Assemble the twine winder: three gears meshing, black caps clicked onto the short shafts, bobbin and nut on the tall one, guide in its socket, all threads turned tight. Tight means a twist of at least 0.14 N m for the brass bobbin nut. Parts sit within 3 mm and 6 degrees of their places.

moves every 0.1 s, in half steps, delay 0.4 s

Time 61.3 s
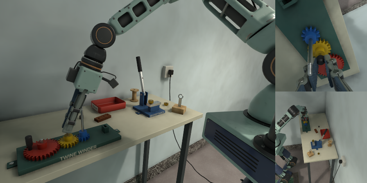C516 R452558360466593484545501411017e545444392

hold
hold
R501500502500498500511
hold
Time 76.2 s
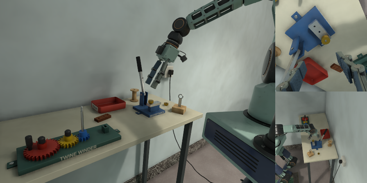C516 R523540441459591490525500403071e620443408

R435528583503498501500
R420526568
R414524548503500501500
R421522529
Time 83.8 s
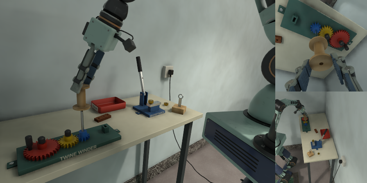C516 R461528367457590507486500401047e567421370

R500512500
R500514500
R498500501500500500500
R502500499
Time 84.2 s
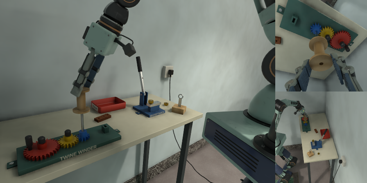C516 R461530367456590507486500401047e566421370

hold
hold
hold
hold
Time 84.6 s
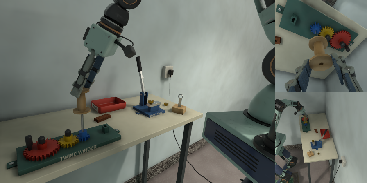C516 R461530367456589507485500401047e566421370

hold
R503500501
R503500501500500504500
R503502501
R502506499
R500508500
R498508501
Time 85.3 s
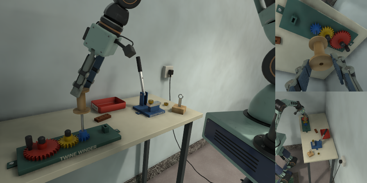C516 R461530367455589507486500401047e567421369

hold
R500502500
hold
hold
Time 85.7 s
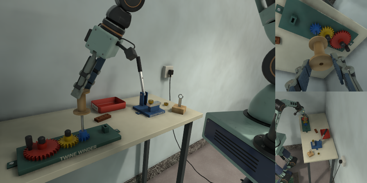C516 R462531366454589507486500401047e566421369

R500504500
R500524500
R500548500
R500562500
R501562502
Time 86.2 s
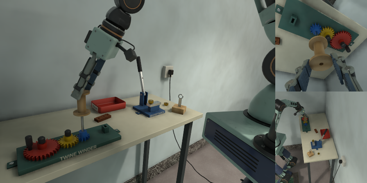C516 R461532367454589507486500401047e566421369

R501546502
R501528502
R501512502
hold
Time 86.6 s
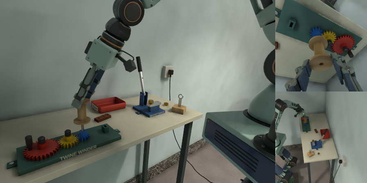C516 R461542366454589507486500401047e559424369

hold
R501500502500500500513
hold
R500500500
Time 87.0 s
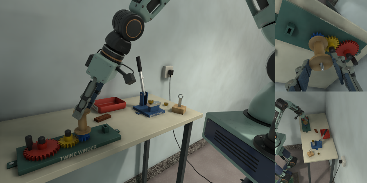C516 R461548366454589507486500401047e557425368

hold
R502498499
R511484502
R525468505500502500500
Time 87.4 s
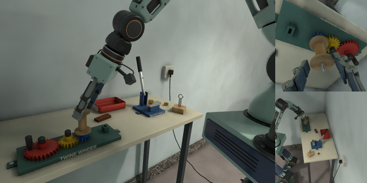C516 R462548367454589507486500401060e557425368

R542470525500504496500
R556484550497508492500
R564494570496510493500
R570498579495512492500
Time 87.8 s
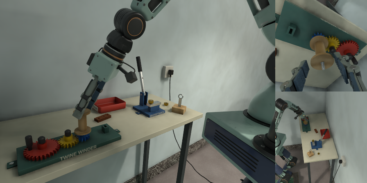C516 R464544367454588507485500401060e561423368

R570500579495514489500
R569504581495514489500
R568504582495514489500
R569504584495514489485
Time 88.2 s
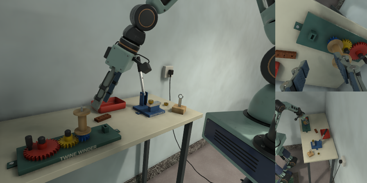C516 R478542380459591508478499402060e572420372

R569506584495516489500e535504528
R568506582495516489500
R567508585497516488500
R566510584496516486500
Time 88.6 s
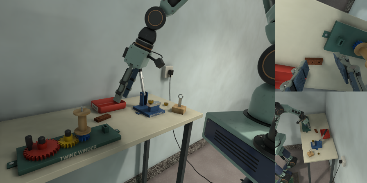C516 R493542398467594508468497405059e581420377

R566512584494516487500
R567512585495516489500
R566514584497516488500
R565518582497514488500
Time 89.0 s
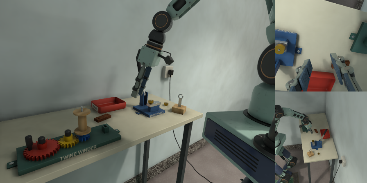C516 R508544415477597507456496410045e587422383

R565522582495514489500
R566526584495514489500
R563532583497514488500e511534550
R561536580498514489500
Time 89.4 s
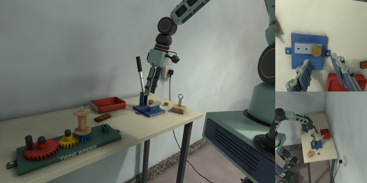C516 R523547433486599505446497416045e591425391

R559544576496514491500
R555550570496512491500
R539554553499510491500
R523548532501508494500
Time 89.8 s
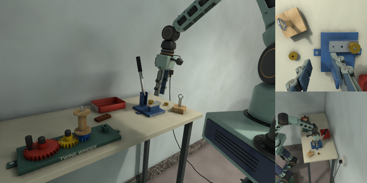C516 R537554451494600502438498422045e594433402

R513528516501504497500
R503508505
hold
hold
